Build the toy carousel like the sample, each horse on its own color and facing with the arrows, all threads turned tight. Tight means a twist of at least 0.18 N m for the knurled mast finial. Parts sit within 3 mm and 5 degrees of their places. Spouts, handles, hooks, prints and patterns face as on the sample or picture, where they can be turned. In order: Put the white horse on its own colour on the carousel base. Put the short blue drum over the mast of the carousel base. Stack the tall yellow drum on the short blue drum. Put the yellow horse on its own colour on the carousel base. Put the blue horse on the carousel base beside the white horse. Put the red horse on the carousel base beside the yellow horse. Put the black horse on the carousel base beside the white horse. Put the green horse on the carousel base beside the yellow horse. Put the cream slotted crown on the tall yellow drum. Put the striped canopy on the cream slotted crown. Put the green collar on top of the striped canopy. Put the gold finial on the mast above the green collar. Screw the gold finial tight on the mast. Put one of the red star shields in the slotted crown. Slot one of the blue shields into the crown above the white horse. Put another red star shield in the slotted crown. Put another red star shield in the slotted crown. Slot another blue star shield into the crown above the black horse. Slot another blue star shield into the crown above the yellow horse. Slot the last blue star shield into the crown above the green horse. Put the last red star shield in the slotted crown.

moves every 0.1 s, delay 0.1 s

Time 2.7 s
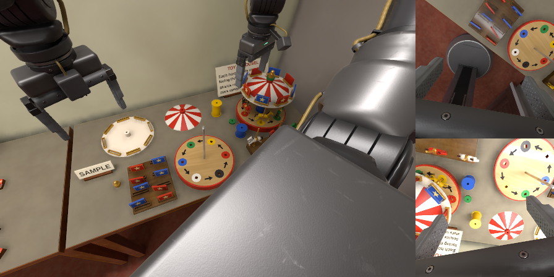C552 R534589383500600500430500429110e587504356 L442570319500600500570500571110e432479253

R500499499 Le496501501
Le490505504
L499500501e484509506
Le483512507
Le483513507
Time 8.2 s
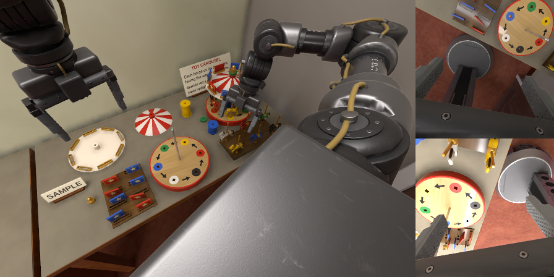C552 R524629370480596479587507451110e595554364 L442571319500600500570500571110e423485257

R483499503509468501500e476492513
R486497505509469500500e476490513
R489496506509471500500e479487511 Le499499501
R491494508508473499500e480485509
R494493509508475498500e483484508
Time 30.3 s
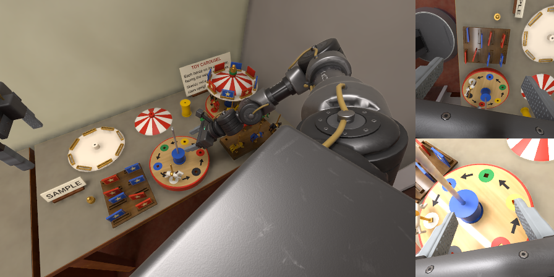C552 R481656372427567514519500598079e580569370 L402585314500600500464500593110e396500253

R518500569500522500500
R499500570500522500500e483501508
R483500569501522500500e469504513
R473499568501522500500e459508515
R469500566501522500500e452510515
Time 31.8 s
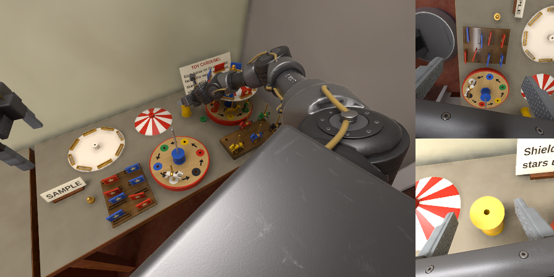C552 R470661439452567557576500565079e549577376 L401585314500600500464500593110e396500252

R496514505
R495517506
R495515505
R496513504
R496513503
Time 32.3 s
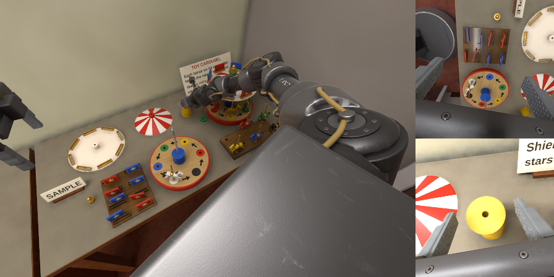C552 R469667441452567557576500565079e544581374 L402585314500600500464500593110e396500252

R497510504500500500500
R498508503
R499504502
hold
hold
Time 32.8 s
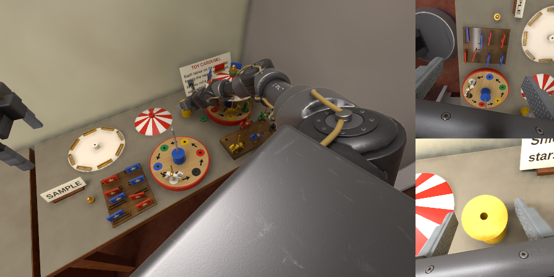C552 R467672442452567556576500565079e540585373 L402585314500600500464500593110e396500252

hold
hold
R500500500500500500465
hold
hold
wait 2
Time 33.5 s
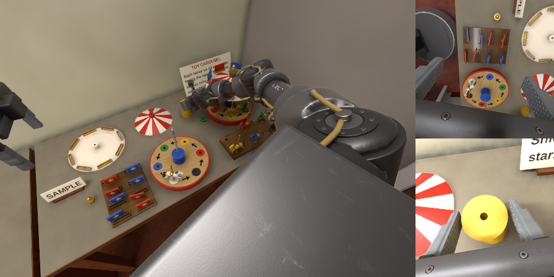C552 R467672443452567557576500565058e540585373 L402585314500600500464500593110e396500252

hold
R500497499
R500488497
R500475494500499500500
R499461483500496500500
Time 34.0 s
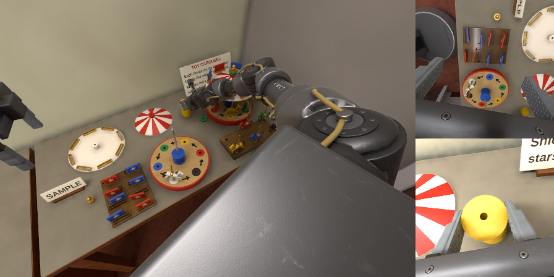C552 R468669442452567557576500565054e541584373 L402585314500600500464500593110e396500252

R499452470499493499500
R498447458499489499500e536460508
R497447451499485499500
R496449448499482499500
R496450448498481499500
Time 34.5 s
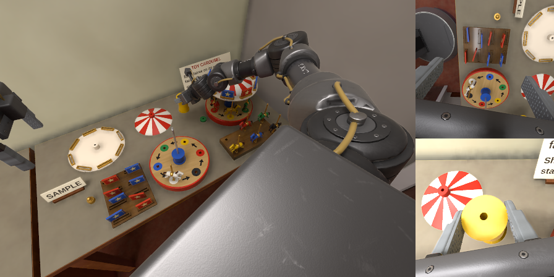C552 R467646425444568548565499576054e556567377 L402585314500600500464500593110e396500252

R496450448498481499500
R497449447498481499500
R496449446499481499500
R497450445499481498500
R497453443499481498500e511477497
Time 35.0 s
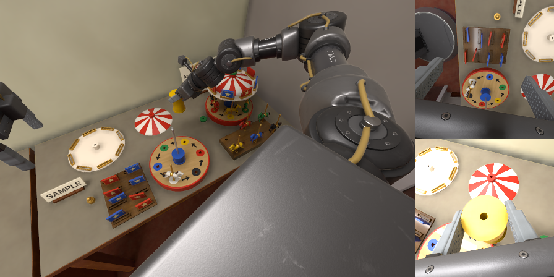C552 R465622400434570528538500592054e570555376 L402585314500600500464500593110e396500252

R497456441499481498500e506477498
R497463437499483498500
R498471435499485499500
R498486442499489499500
R498499452
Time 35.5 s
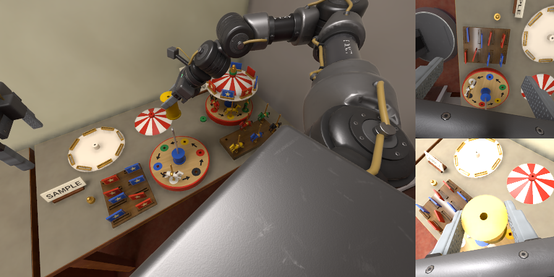C552 R465603370431572508512500599054e574545375 L402585314500600500464500593110e396500252

R498509472
R499512488500499500500
hold
R501503500
hold
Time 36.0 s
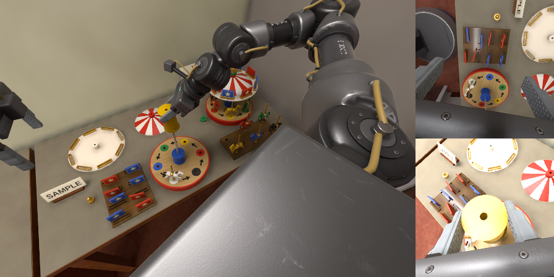C552 R464607360431572506508500600054e571546375 L402585314500600500464500593110e396500252

R500500499
hold
R499501500
R500502501
R500503500
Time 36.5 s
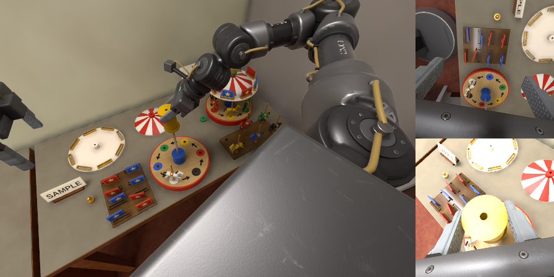C552 R464607361431572506508500600054e571546376 L402585314500600500464500593110e396500252

R500504500
R500505499
R499506500
R499506500
R499506500
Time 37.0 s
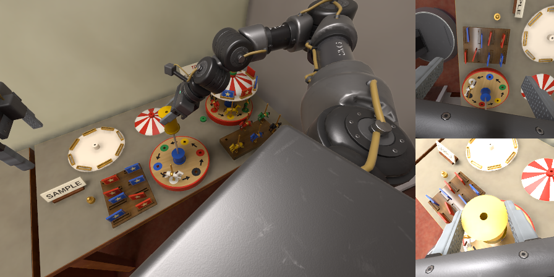C552 R464610361431572506508500600054e571548376 L402585314500600500464500593110e396500252

R499505499
R500503499
hold
R500500500
hold
hold
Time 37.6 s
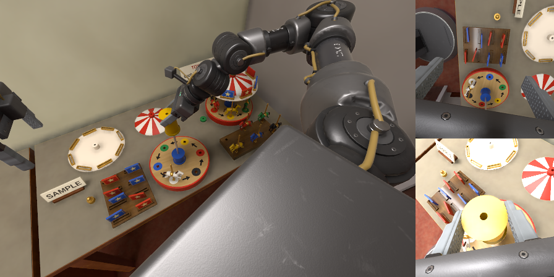C552 R464611361431572506508500600054e570549376 L402585314500600500464500593110e396500252

R502502499500500503500
R504505499500500506500
R505512499500500506500
R503518500500500504500
R502530500
R500540500e497518500
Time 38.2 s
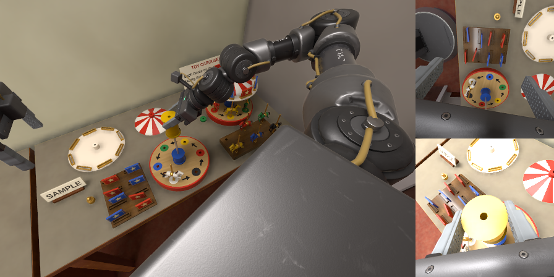C552 R465616361426567506508500600054e575553374 L401585314500600500464500593110e396500252

R500547500e493521500
R500548500e492523500
R501547499e492526499
R501543499e491523499
R500534499
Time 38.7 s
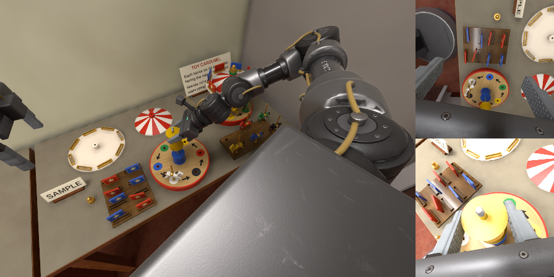C552 R465637361426567505508500600054e572564374 L402585314500600500464500593110e396500252

R500525499
R500516499
R500509500
R500504500
hold
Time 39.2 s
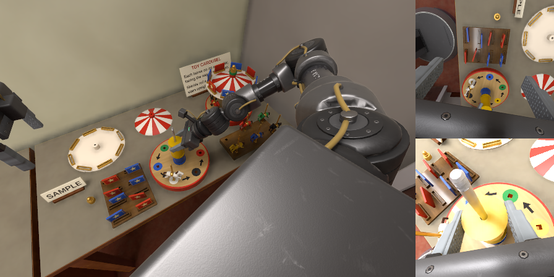C552 R465649361426567506508500600054e569571374 L402586314500600500464500593110e396500252

hold
hold
R500500500500500500526
hold
hold
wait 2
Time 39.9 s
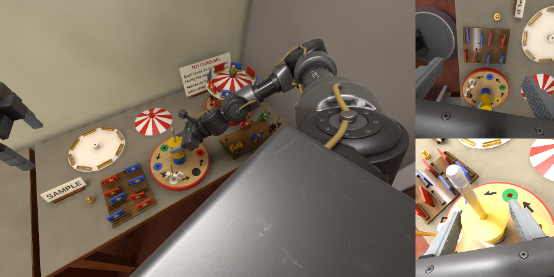C552 R465650361426567506508500600072e569571374 L402586314500600500464500593110e396500252

hold
R502495499
R505487499
R510481499500500498500
R514478498500500494500
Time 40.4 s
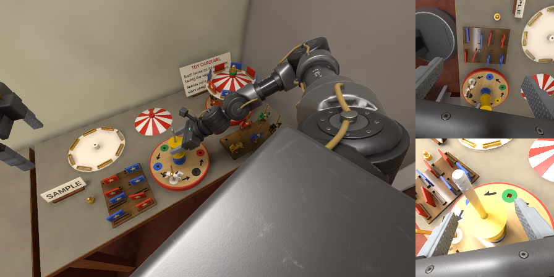C552 R466647360426567506508500600080e571570373 L402586314500600500464500593110e396500252

R516485497498502485500
R516496497496503473500
R517505498495504463500e436466521
R519508500495505458500e415463518
R521507501496506457500
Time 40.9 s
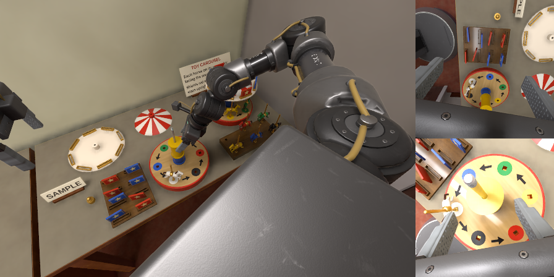C552 R474644359456590503512502599080e562559377 L401585314499600500464500593110e395500252

R520505500496505463500
R516502499497504473500
R511502498498502485500
hold
hold
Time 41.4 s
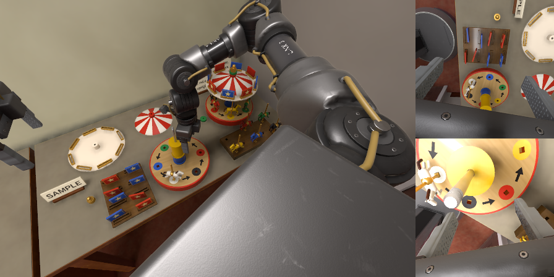C552 R482645359499600500519500598080e533548380 L402585314500600500464500593110e396500253

R499500500
hold
B501500493
B503500479
R502500501 L501500501 B505500460
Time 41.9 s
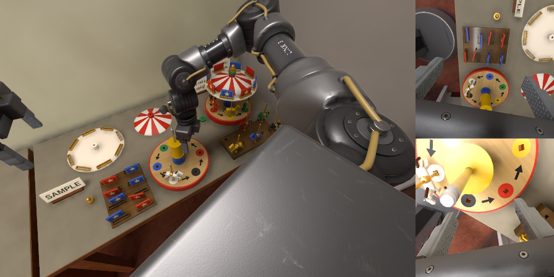C552 R482645359500600500518500598080e531548380 L402585314500600500464500593110e396500252

L503500503 B507500445
B508500437
R502501501500501500500 B508500438
B507500447
B505500461
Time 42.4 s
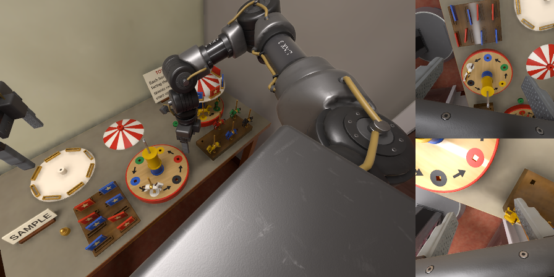C552 R482645359500600500519500598080e529548379 L402585314500600500464500593110e395500249

R498498497 B503500479
hold
R497499499500499500500 L498500498
hold
hold
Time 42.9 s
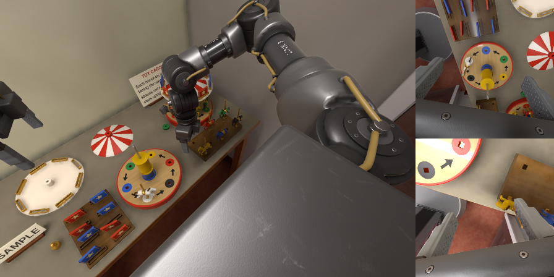C552 R482645359500600500519500598080e532548380 L402585314500600500464500593110e396500253

R501500500
hold
hold
hold
R508497505500507500483
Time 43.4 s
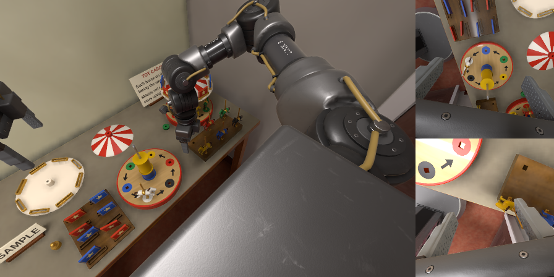C552 R482645359500600500519500598080e531548379 L402585314500600500464500593110e396500252

R518495512500516500460
R530494520500530500460
R535495523500539500460
R532500521500535500468
R523505515500524500500
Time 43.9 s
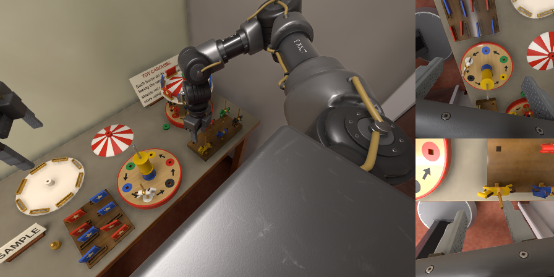C552 R493643367500600500557500582042e544548380 L402585314500600500464500593110e396500252

R511506508500511500500
R503503503
hold
hold
hold
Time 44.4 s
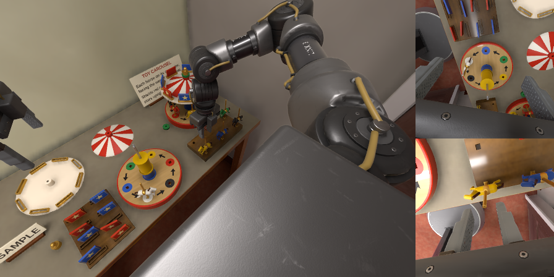C552 R497645370500600500568500573032e551549380 L402585314500600500464500593110e396500252

hold
hold
hold
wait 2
R500509500500501500500
R500519500
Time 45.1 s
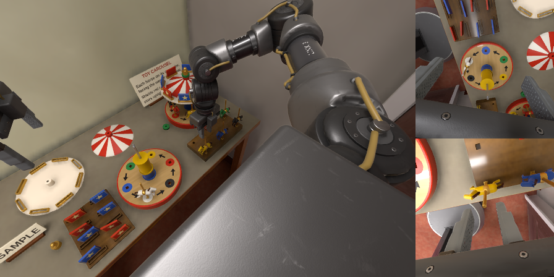C552 R497645370500600500568500573032e551549380 L402585314500600500464500593110e396500252

R500524500
R499521500501500500500e492510500
R500515500e493505500
R500509499e497503500
R500504499
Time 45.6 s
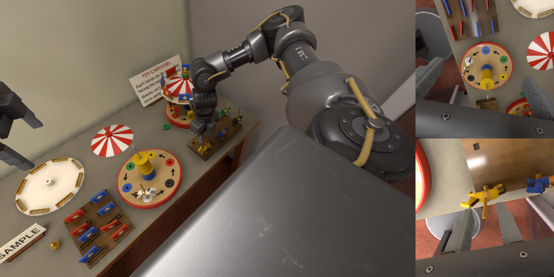C552 R497653370500600500569500573032e548554380 L402585314500600500464500593110e396500252

hold
R500500500
hold
hold
R500500500500500500468
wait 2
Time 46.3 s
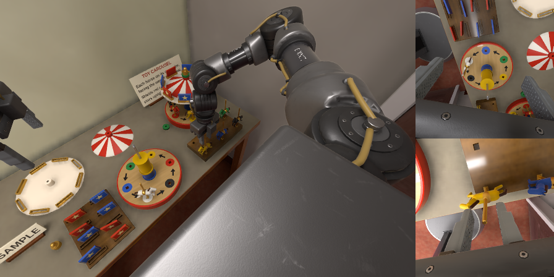C552 R497655370500600501569500573032e548555380 L402585314500600500464500593110e396500252

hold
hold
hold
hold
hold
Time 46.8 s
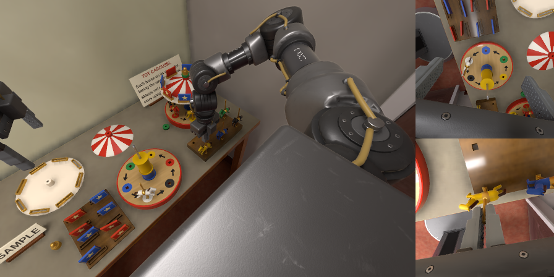C552 R497655370500600501569499573005e548555380 L402585314500600500464500593110e396500252

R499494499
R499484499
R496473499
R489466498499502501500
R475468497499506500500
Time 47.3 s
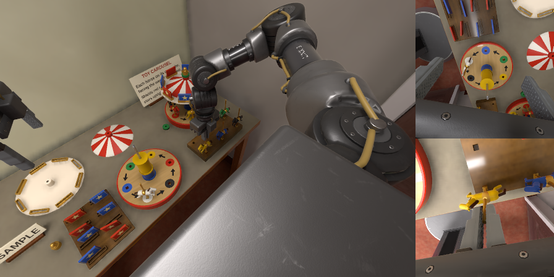C552 R497650370500600501569499573006e549552379 L402585314500600500464500593110e396500252

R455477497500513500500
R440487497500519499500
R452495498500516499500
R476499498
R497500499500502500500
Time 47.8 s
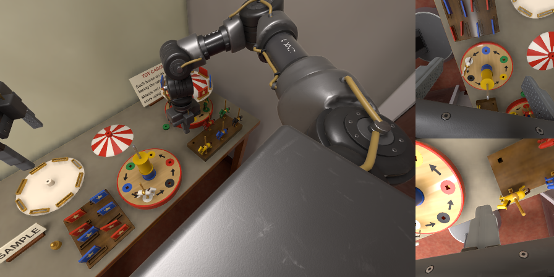C552 R477640369501600500582499557000e531547379 L402585314500600500464500593110e396500252

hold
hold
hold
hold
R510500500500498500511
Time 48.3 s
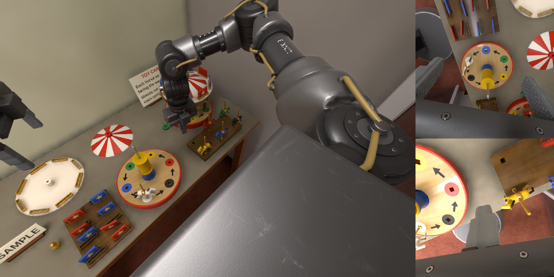C552 R476640368501600500583499556000e529547379 L401585314499600500464500593110e395500252

R525500501500494500532
R542502502500488500500
R550505503500484500500
R543510502500486500500
R529514501500491500500
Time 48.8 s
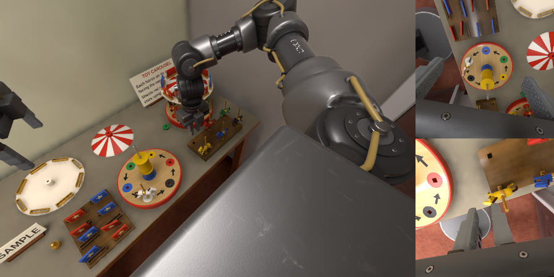C552 R489641369501600500575499566026e543548380 L402585314500600500464500593110e396500252

R513511500
hold
R500500500
hold
hold
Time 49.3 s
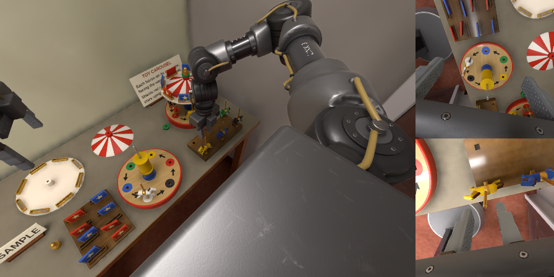C552 R497645370501600500569499572032e551550380 L402585314500600500464500593110e396500252

hold
R499510500500499500500
R499519500
R500524499
R500520500
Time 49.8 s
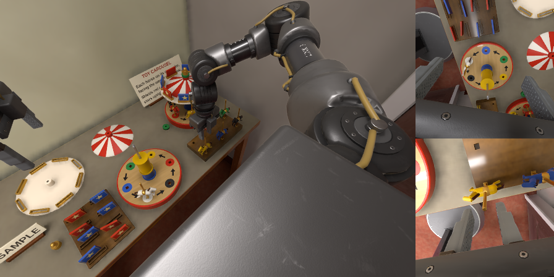C552 R497647370501600500569499573032e549552380 L402585314500600500464500593110e396500253

R500515500
R501509500
R500504500
hold
hold
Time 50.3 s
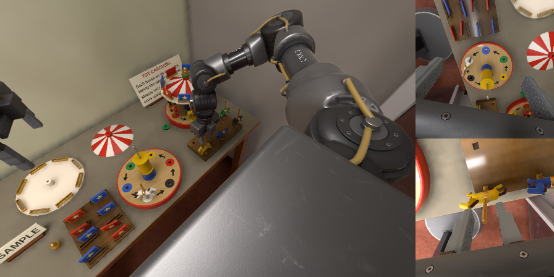C552 R497655370501600500569499573032e548556380 L402585314500600500464500593110e396500252

hold
R500500499499500500468
hold
hold
hold
hold
